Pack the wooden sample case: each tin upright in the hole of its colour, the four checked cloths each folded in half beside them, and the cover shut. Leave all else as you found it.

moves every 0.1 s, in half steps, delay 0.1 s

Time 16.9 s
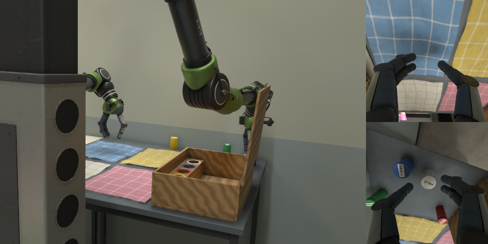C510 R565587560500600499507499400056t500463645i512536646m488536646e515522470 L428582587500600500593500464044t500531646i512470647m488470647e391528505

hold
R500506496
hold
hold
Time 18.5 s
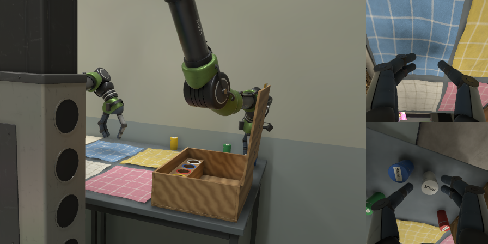C510 R565590560500600500507500400056t500463645i512536646m488536646e515522470 L428582587500600500593500464044t500531646i512470647m488470647e391528505

hold
R500500491
hold
hold
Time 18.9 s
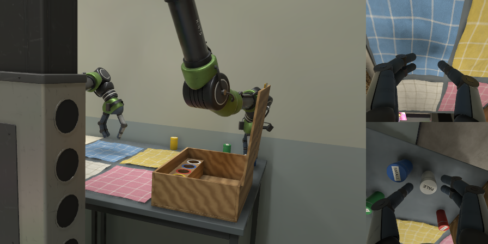C510 R565590560500600500507500400056t500463645i512536646m488536646e514522469 L428582587500600500593500464044t500531646i512470647m488470647e391528505

hold
Rt500504500i500496500m500496500
Rt500505500i500495500m500495500
hold
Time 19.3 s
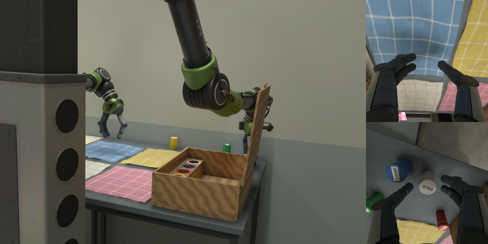C510 R565590560500600500507500400052t500465645i512534646m488534646e514522469 L428582587500600500593500464044t500531646i512470647m488470647e391528505

Rt500505500i500496500m500496500
Rt500505500i500496500m500496500
Ri500496500m500496500
Rt500504500i500496500m500496500
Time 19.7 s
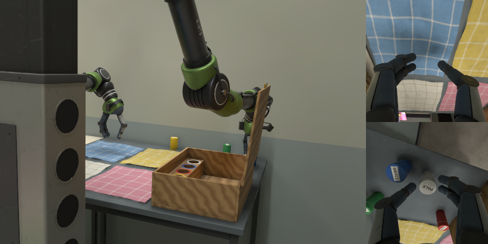C510 R565590560500600500507500400041t500471645i512529646m488529646e514522469 L428582587500600500593500464044t500531646i512470647m488470647e391528505

Rt500504500i500496500m500496500
Rt500504500i500496500m500496500
Rt500504500i500496500m500496500
Rt500504500i500496500m500496500
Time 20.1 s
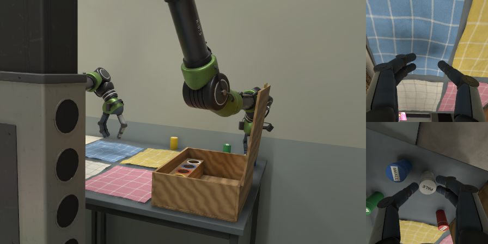C510 R565590560500600500507500400032t500475645i512525646m488525646e514522469 L428582587500600500593500464044t500531646i512470647m488470647e391528505

Rt500504500i500496500m500496500
Rt500499500i500496500m500501500
Rt500502500i500499500m500499500
Rt500506498i500497499m500496499
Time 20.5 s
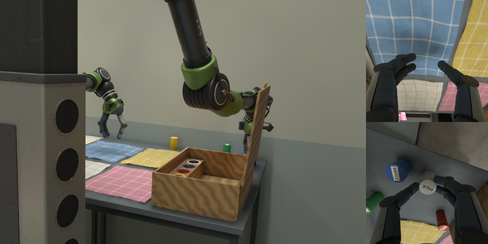C510 R565590560500600500507500400029t500476646i512522647m488523646e514522469 L428582587500600500593500464044t500531646i512470647m488470647e391528505

Rt500509498i500496499m500494499
Rt500506498i500496499m500496499
Rt500506498i500495499m500495499
Rt500506498i500495498m500494498
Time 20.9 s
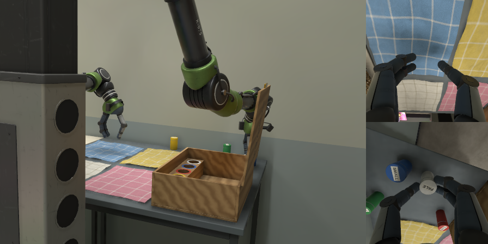C510 R565590560500600500507500400027t500478645i512522646m488523646e514522469 L428582587500600500593500464044t500531646i512470647m488470647e391528505

Rt500507498i500494498m500493498
hold
Rt500508498
hold
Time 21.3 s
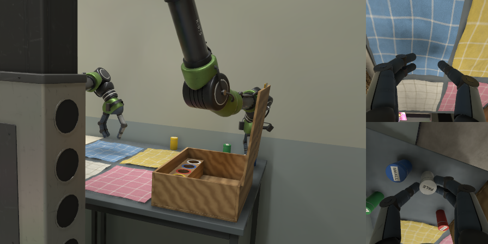C510 R565590560500600500507500400026t500478645i512521646m488522646e514522469 L428582587500600500593500464044t500531646i512470647m488470647e391528505

R500490496i500493498m500493498
R497472496
R496446495t500509497m500492498
R492420493
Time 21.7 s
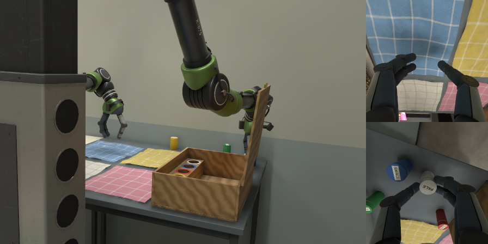C510 R565587560500600500507500400026t500479645i512521646m488522646e514523469 L428582587500600500593500464044t500531646i512470647m488470647e391528505

R481406485500498500500
R462408474500494500500
R442420461500490500500t500510497i500492498m500491498
R426436452500486500500
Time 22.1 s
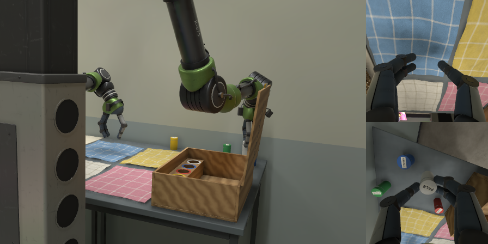C510 R561573557500600500509500400026t500479645i512521646m488522646e510525465 L428582587500600500593500464044t500531646i512470647m488470647e391528505

R417446447499484502500
R412452444499482502500
R411458442499482502500
R411468437499482502500
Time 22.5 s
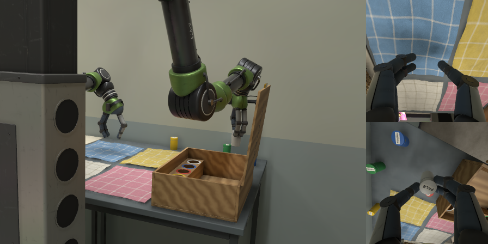C510 R547563549500600501518501402026t500479645i512521646m488522647e502530457 L428582587500600500593500464044t500531646i512470647m488470647e391528505

R409480433499482502500
R408492431499482502500
R409500429499482502500
R409504429500482500500
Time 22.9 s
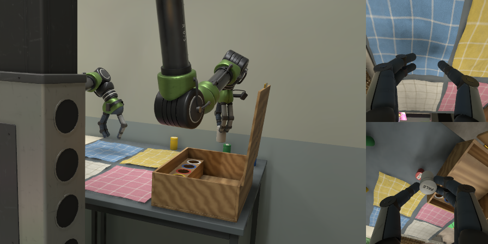C510 R531559539500600500528500404026t500479645i512521646m488522647e494533446 L428582587500600500593500464044t500531646i512470647m488470647e391528505

R409508429500482500500
R410512427499482502500
R427522439499486502500
R453534458499490502500
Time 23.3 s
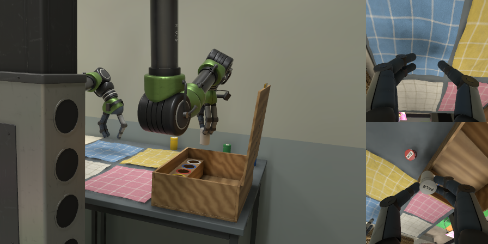C510 R516560528501600500538500407026t500479645i512521646m488522647e486534432 L428582587500600500593500464044t500531646i512470647m488470647e391528505

R476536477
R491528491
hold
R502506497
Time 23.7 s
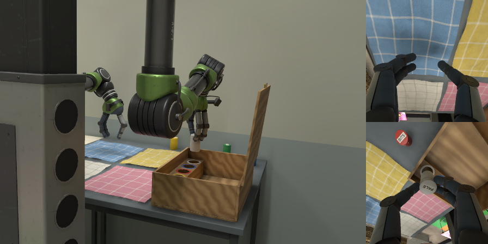C510 R511565524500600500541500409026t500479645i512521646m488522647e484534428 L428582587500600500593500464044t500531646i512470647m488470647e391528505

hold
hold
hold
hold
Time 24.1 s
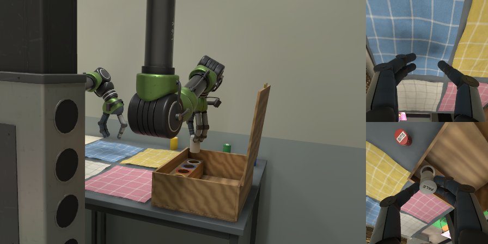C510 R511565524500600500541500409026t500479645i512521646m488522647e484534428 L428582587500600500593500464044t500531646i512470647m488470647e391528505

R503502495
hold
hold
hold
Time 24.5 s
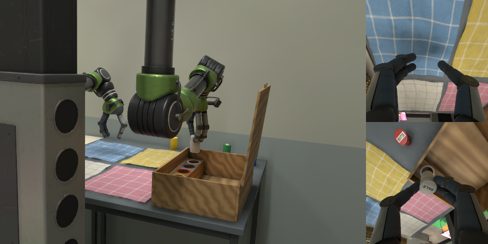C510 R511565524500600500541500409026t500479645i512521646m488522647e484534428 L428582587500600500593500464044t500531646i512470647m488470647e391528505

R502508497
R500514496
R500522496
R500528496
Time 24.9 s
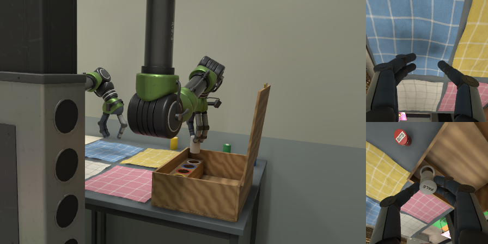C510 R511567524500600500541500409026t500479645i512521646m488522647e484534428 L428582587500600500593500464044t500531646i512470647m488470647e391528505

R500532496
R500534496
R500530496
R502524497
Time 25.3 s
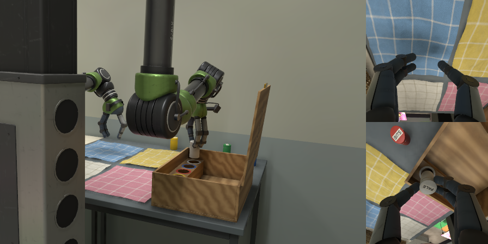C510 R511572524500600500541500409026t500479645i512521646m488522647e483534426 L428582587500600500593500464044t500531646i512470647m488470647e391528505

hold
hold
hold
hold
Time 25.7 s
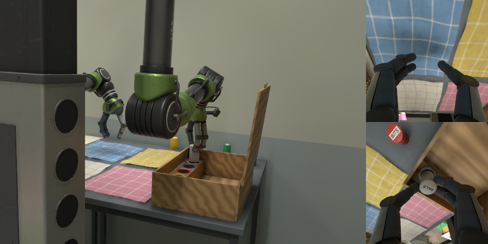C510 R511574524500600500541500409026t500479645i512521646m488522647e483534426 L428582587500600500593500464044t500531646i512470647m488470647e391528505

R502506497
R502508497
R502512497
R502516497502500501500
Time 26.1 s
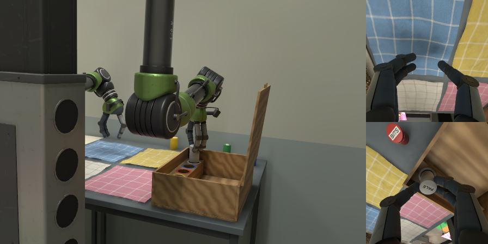C510 R511574524500600500541500409026t500479645i512521646m488522647e483534426 L428582587500600500593500464044t500531646i512470647m488470647e391528505

R502518497
R502518497
R502518497
R502518497
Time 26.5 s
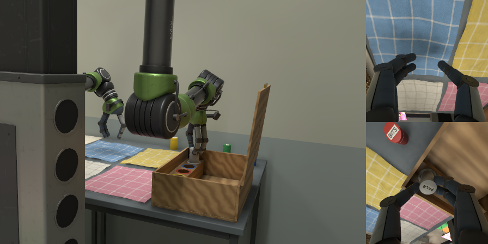C510 R511577524500600500541501409026t500479645i512521646m488522647e483534426 L428582587500600500593500464044t500531646i512470647m488470647e391528505

R502516497
R502514497
hold
hold
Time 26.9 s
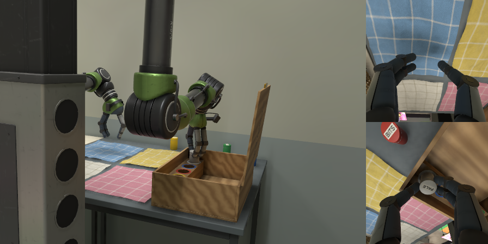C510 R511579524500600500541501409026t500479645i512521646m488522647e483534425 L428582587500600500593500464044t500531646i512470647m488470647e391528505

hold
hold
Rt500499500i500505500m500505500
Rt500500501i500504499
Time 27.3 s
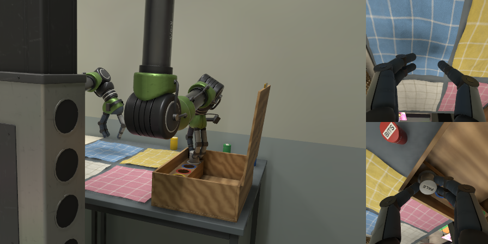C510 R511579524500600501541501409026t500479645i512521646m488522647e483534425 L428582587500600500593500464044t500531646i512470647m488470647e391528505

Rt500501500m500504499
Ri500504499m500504499
Rt500500499i500506500m500505500
Ri500506501m500504501
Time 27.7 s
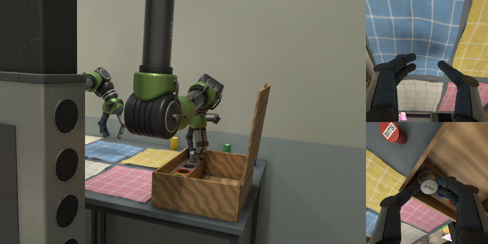C510 R511579524500600501541501409031t500479645i512527645m488528646e483534425 L428582587500600500593500464044t500531646i512470647m488470647e391528505

Rm500502501
hold
hold
hold
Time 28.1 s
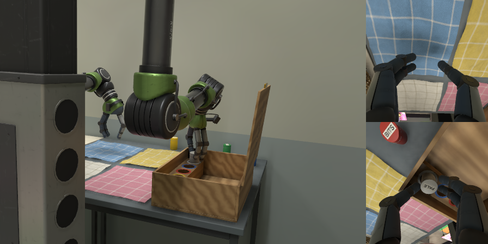C510 R511579524500600501541501409036t500478645i512531646m488531647e483534425 L428582587500600500593500464044t500531646i512470647m488470647e391528505

R500496496
R500486496
R500474496
R502466497
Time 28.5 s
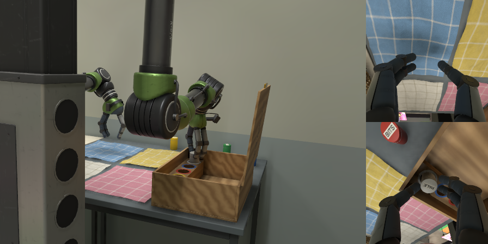C510 R511578524500600501541501409036t500478645i512531646m488531647e483534425 L428582587500600500593500464044t500531646i512470647m488470647e391528505

R502468497
R502474497
R502484497
hold
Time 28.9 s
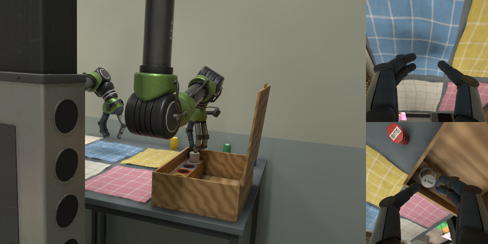C510 R511573524500600501541501409036t500478645i512531646m488531647e483534426 L428582587500600500593500464044t500531646i512470647m488470647e391528505

hold
hold
hold
R509484500500504500500t500485501i500504500m500504500
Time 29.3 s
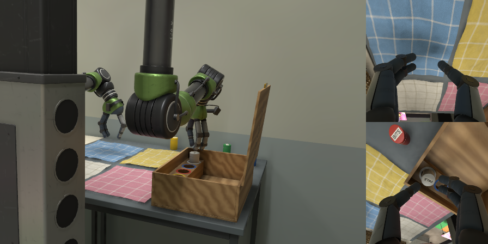C510 R511572524500600501541501409036t500478645i512531646m488531647e483534426 L428582587500600500593500464044t500531646i512470647m488470647e391528505

R517468507500510500500
R538458526500516500500
R561464543500520500500
R580476558500522500500t500499500
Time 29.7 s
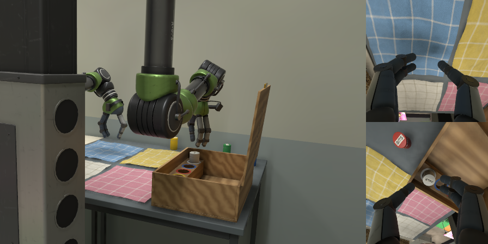C510 R515567527500600501535501406053t500464645i512535646m488534647e486534432 L428582587500600500593500464044t500531646i512470647m488470647e391528505

R590488564500524500500
R595496569500524500500
R596500567500522500500
R596500567501522498500
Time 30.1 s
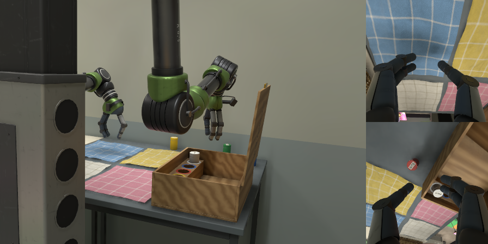C510 R529565538499600500522500403054t500464645i512535646m488534647e494533446 L428582587500600500593500464044t500531646i512470647m488470647e391528505

R596500567501522498500
R595504569501524498500
R592508569501524498500
R590514568500528500500
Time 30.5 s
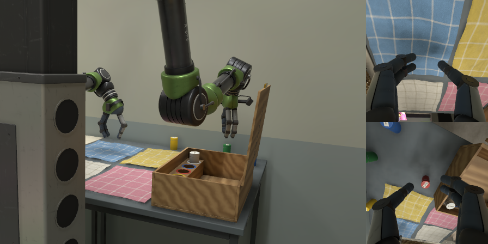C510 R545565550500600500510500400054t500464645i512535646m488534647e503529459 L428582587500600500593500464044t500531646i512470647m488470647e391528505

R590520568501530498500
R590524568501530498500
R587526569501530498500
R584532567503530499500
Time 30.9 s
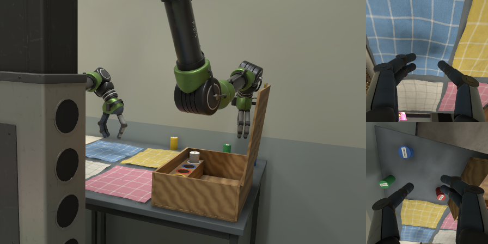C510 R560568562500600499493499400054t500464645i512535646m488534647e512522471 L428582587500600500593500464044t500531646i512470647m488470647e391528505

R578538562503530499500
R556546543
R531548522501512498500
R511536504
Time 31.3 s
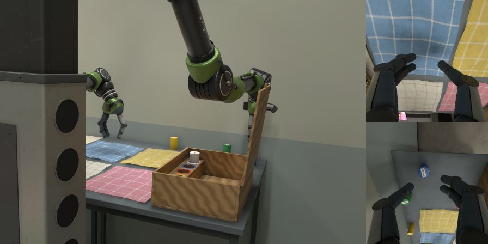C510 R572575572499600500478500402054t500464645i512535646m488534647e519514480 L428582587500600500593500464044t500531646i512470647m488470647e391528505

hold
hold
hold
R500502496
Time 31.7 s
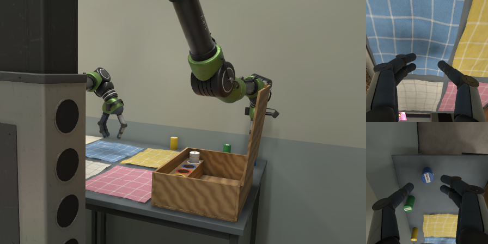C510 R573578573500600500477500403054t500464645i512535646m488534647e519514480 L427582587500600500593500464044t500531646i512470647m488470647e391528505

hold
R500506496
R500512496
R500522496
